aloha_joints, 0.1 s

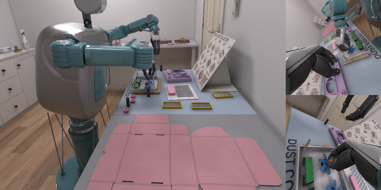R joints 98 -9 -92 102 49 -77 70, 391 190 54, 0 0 -100, 71 71 0, 9, tips 15 34 125, 24 57 126, 6 60 125. L joints 88 86 -56 114 120 -77 -42, 431 335 167, 0 0 -100, -34 94 0, 22, tips 15 -28 125, 24 -66 126, 7 -66 125. Torso joints 168. Base. Camera 513 -970 418, -13 91 -39, 99 11 -6
[1.530, 1.507, -0.984, 1.993, 2.096, -1.342, -0.726, 0.23, 0.015, -0.028, 0.125, 0.024, -0.066, 0.126, 0.007, -0.066, 0.125, 1.716, -0.162, -1.600, 1.785, 0.852, -1.343, 1.230, 0.10, 0.015, 0.034, 0.125, 0.024, 0.057, 0.126, 0.006, 0.060, 0.125, 0.168, 0.000, 0.000, 0.000]

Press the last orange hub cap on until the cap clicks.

[1.530, 1.507, -0.984, 1.993, 2.096, -1.342, -0.726, 0.24, 0.015, -0.028, 0.125, 0.024, -0.066, 0.126, 0.007, -0.066, 0.125, 1.715, -0.162, -1.601, 1.785, 0.852, -1.343, 1.230, 0.00, 0.015, 0.037, 0.124, 0.024, 0.056, 0.125, 0.006, 0.059, 0.124, 0.168, 0.000, 0.000, 0.000]
